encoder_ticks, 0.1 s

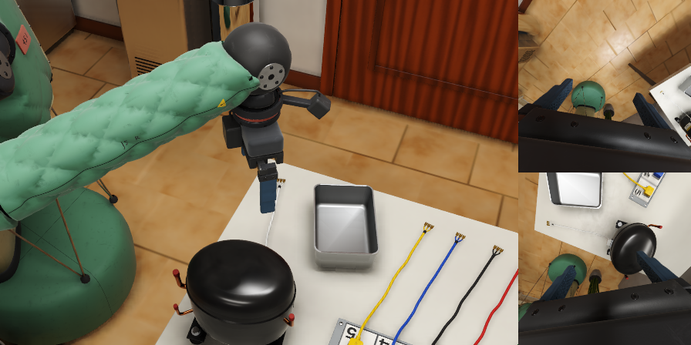R joints 22 106 -6 105 109 -102 13, 538 -690 265, 0 0 -100, 0 -100 0, 110. L joints 121 17 -94 85 -61 97 -111, 746 -88 346, 0 0 -100, 0 -100 0, 110. Torso joints 463. Camera 399 -1291 913, 16 67 -72, 97 -24 -1
2300,3259,1982,3246,3292,892,2199,110,3420,2241,975,3013,1348,3151,780,110,463

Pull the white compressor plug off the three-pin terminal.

2302,3259,1981,3245,3292,890,2198,110,3420,2241,974,3012,1348,3152,780,110,463
